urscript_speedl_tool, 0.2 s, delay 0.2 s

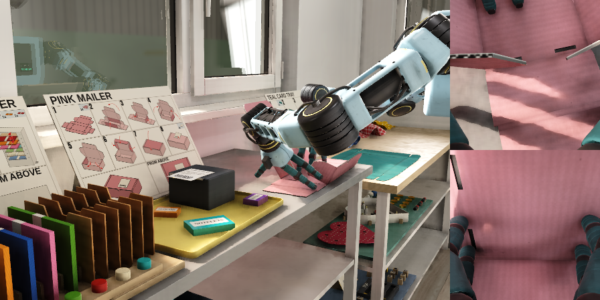R 269 330 1437, -1 100 0, -49 0 -87, 112, tips 19 -66 131, 19 66 131, -19 66 132, -19 -66 132. L 177 327 1278, 43 79 44, 72 -1 -69, 112, tips 18 92 114, 19 -95 113, -19 -95 113, -19 95 113. Base. Camera 344, 0 19 98, 100 0 0

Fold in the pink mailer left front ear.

speedl(in_tool([0.000, 0.000, 0.000, 0.00, 0.00, 0.00]), a=5) # right
rq_move(26) # right
set_thumb([0.000, 0.000, 0.000]) # right
set_index([0.000, 0.000, 0.000]) # right
set_middle([0.000, 0.000, 0.000]) # right
set_ring([0.000, 0.000, 0.000]) # right
speedl(in_tool([0.022, 0.090, 0.019, 0.01, 0.04, 0.02]), a=5) # left
rq_move(0) # left
set_thumb([0.000, 0.000, 0.000]) # left
set_index([0.000, 0.000, 0.000]) # left
set_middle([0.000, 0.000, 0.000]) # left
set_ring([0.000, 0.000, 0.000]) # left
set_base([0.000, 0.000, 0.00])
